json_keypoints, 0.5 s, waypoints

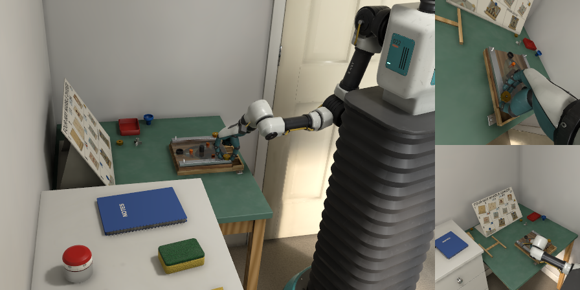R 430 -351 62, 0 0 -100, 58 -82 0, 29, tips 15 25 124, 24 69 125, 7 68 126, -10 39 65, -21 39 59. Base. Camera 1251 977 978, -44 -75 -49, -88 48 6
{"arm": {"points": [429.5, -351.4, 182.3, 415.8, -331.5, 62.2, 443.9, -371.1, 62.3], "thumb": [14.8, 25.0, 124.1], "index": [23.8, 68.7, 125.5], "middle": [6.8, 68.4, 125.6], "ring": [-9.5, 39.5, 64.7], "little": [-21.0, 39.1, 58.9]}, "base": [0.0, 0.0, 0.000]}

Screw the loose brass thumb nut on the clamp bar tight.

{"arm": {"points": [427.9, -352.0, 181.0, 422.5, -343.7, 60.9, 434.1, -360.0, 61.0], "thumb": [16.9, 49.9, 116.8], "index": [22.1, 52.4, 121.9], "middle": [5.3, 51.7, 120.4], "ring": [-9.5, 40.2, 63.7], "little": [-21.2, 38.9, 57.5]}}
